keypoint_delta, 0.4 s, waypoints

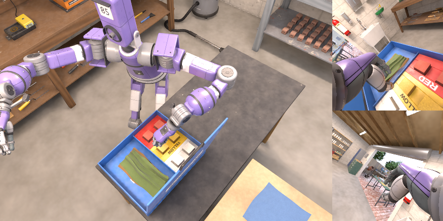R -601 780 372, 15 71 -69, 15 -70 -69, 26, tips 15 26 124, 24 67 126, 7 67 125, -10 40 66. L -82 1135 564, 0 100 0, 88 0 47, 26, tips 15 -26 125, 24 -68 125, 6 -67 126, -10 -40 66. Base. Camera 1300, -5 83 55, 100 6 0

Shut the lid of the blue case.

R500500500499500500499500500t500500500m500500500r500501500 L500500500496500498504500502t500500500i501500500m500500500r500500501 B498503506
